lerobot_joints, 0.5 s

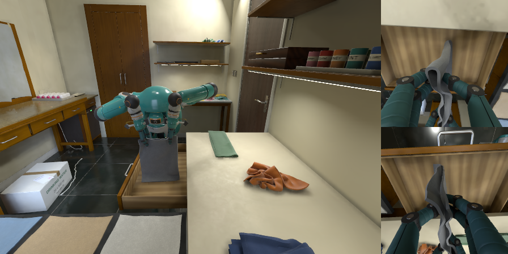R joints 109 35 -48 76 85 -100 -116, 570 15 925, 0 24 -97, -100 0 0, 0, tips 0 -9 145, 12 6 148, -12 6 148. L joints 135 62 -96 86 117 -80 -132, 570 142 934, -1 -13 -99, 100 -1 -1, 0, tips 0 4 144, 12 -15 145, -12 -11 149. Torso joints 362. Base. Camera 1428 217 1347, -93 4 -36, 4 100 1
{"right_j1.pos": 109.3, "right_j2.pos": 34.7, "right_j3.pos": -47.8, "right_j4.pos": 76.2, "right_j5.pos": 85.4, "right_j6.pos": -100.4, "right_j7.pos": -116.4, "right_grip.pos": 0, "right_thumb_x.pos": 0.0, "right_thumb_y.pos": -8.7, "right_thumb_z.pos": 144.9, "right_index_x.pos": 11.5, "right_index_y.pos": 6.3, "right_index_z.pos": 147.5, "right_middle_x.pos": -11.5, "right_middle_y.pos": 6.1, "right_middle_z.pos": 148.3, "left_j1.pos": 134.6, "left_j2.pos": 62.2, "left_j3.pos": -96.4, "left_j4.pos": 86.0, "left_j5.pos": 116.9, "left_j6.pos": -79.8, "left_j7.pos": -131.8, "left_grip.pos": 0, "left_thumb_x.pos": 0.0, "left_thumb_y.pos": 3.7, "left_thumb_z.pos": 144.3, "left_index_x.pos": 11.5, "left_index_y.pos": -15.1, "left_index_z.pos": 144.8, "left_middle_x.pos": -11.5, "left_middle_y.pos": -10.9, "left_middle_z.pos": 148.7, "t1.pos": 361.5, "forward.pos": 0.0, "left.pos": 0.0, "turn_left.pos": 0.0}

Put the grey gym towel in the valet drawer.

{"right_j1.pos": 106.1, "right_j2.pos": 35.9, "right_j3.pos": -47.7, "right_j4.pos": 83.0, "right_j5.pos": 85.0, "right_j6.pos": -99.6, "right_j7.pos": -112.4, "right_grip.pos": 0, "right_thumb_x.pos": 0.0, "right_thumb_y.pos": 20.4, "right_thumb_z.pos": 127.2, "right_index_x.pos": 11.5, "right_index_y.pos": -17.7, "right_index_z.pos": 133.9, "right_middle_x.pos": -11.5, "right_middle_y.pos": -19.9, "right_middle_z.pos": 132.6, "left_j1.pos": 133.6, "left_j2.pos": 64.8, "left_j3.pos": -96.5, "left_j4.pos": 93.0, "left_j5.pos": 115.3, "left_j6.pos": -77.2, "left_j7.pos": -128.1, "left_grip.pos": 0, "left_thumb_x.pos": 0.0, "left_thumb_y.pos": -22.7, "left_thumb_z.pos": 126.7, "left_index_x.pos": 11.5, "left_index_y.pos": -0.5, "left_index_z.pos": 137.9, "left_middle_x.pos": -11.5, "left_middle_y.pos": 17.4, "left_middle_z.pos": 133.3, "t1.pos": 361.5, "forward.pos": 0.0, "left.pos": 0.0, "turn_left.pos": 0.0}
